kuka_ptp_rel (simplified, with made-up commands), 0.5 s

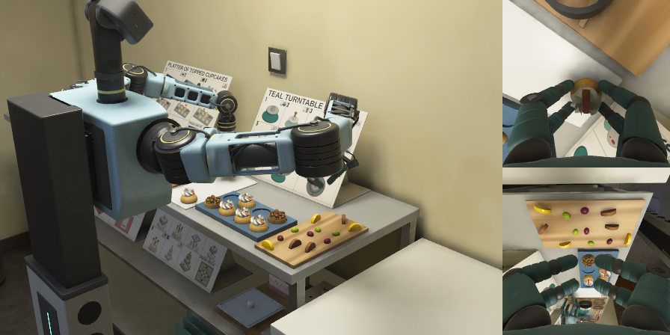R joints 107 61 -106 101 111 -78 -144, 480 -237 165, 0 28 -96, -100 -1 0, 18, tips 19 -17 109, 19 17 109, -19 17 109, -19 -17 109. L joints 93 36 -112 69 -80 72 64, 575 253 41, 0 0 -100, 83 55 0, 32, tips 19 24 131, 19 -24 131, -19 -24 131, -19 24 131. Torso joints 711. Base. Camera -552 -1180 774, 60 70 -37, 76 -65 -1

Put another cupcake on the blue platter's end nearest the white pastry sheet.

R: PTP_REL {A1 -0.03, A2 -0.10, A3 0.00, A4 -0.13, A5 0.02, A6 0.00, A7 -0.03}
R: GRIP(18.7)
L: PTP_REL {A1 2.02, A2 -3.56, A3 0.72, A4 21.88, A5 -5.59, A6 -1.02, A7 1.53}
L: GRIP(27.4)
